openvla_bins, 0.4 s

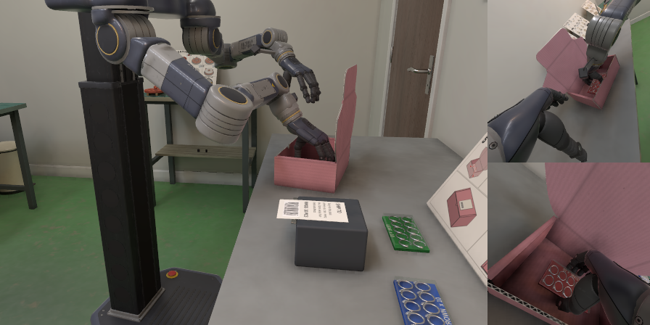R 188 11 1033, 1 95 32, 92 12 -37, 59, tips 15 11 125, 21 85 126, 4 85 125, -12 85 122, -28 84 109. L 169 -198 1197, 10 98 17, -52 -9 85, 96, tips 15 12 123, 21 -106 124, 4 -106 125, -13 -107 122, -27 -101 104. Base. Camera 1158, -1 -95 -32

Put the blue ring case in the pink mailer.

128 128 128 128 128 128 175 128 125 128 128 129 128 128 129 128 128 129 128 128 132 128 128 128 128 128 128 128 255 128 128 128 128 128 128 128 128 128 128 128 128 128 128 128 128 128 128
